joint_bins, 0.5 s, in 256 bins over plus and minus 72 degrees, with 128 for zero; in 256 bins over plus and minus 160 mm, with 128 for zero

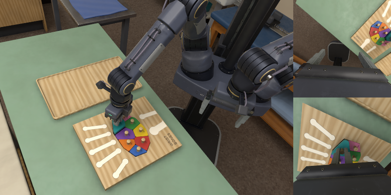R joints -8 43 -40 90 10 47 70, 492 -365 57, 0 1 -100, -99 15 0, 13. L joints -40 38 -3 80 -15 75 43, 444 -37 240, 0 0 -100, 0 -100 0, 110. Torso joints 518. Base. Camera 946 -199 787, -64 -11 -76, -35 93 16

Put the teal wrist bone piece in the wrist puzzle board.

130 130 129 128 129 126 127 0 128 128 128 128 128 128 128 255 128 128 128 128
